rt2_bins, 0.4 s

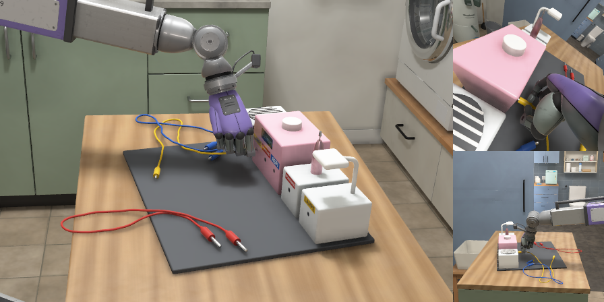R 716 -179 41, 14 21 -97, 21 -96 -18, 0, tips 18 37 104, 20 57 104, 7 33 70, -8 29 64, -17 31 57. Base. Camera 541 -1441 675, 10 89 -44, 99 -9 4

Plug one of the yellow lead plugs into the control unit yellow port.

0 132 130 129 141 132 120 255 129 135 122 130 122 123 128 128 128 128 128 128 128 128 128 128 128 128
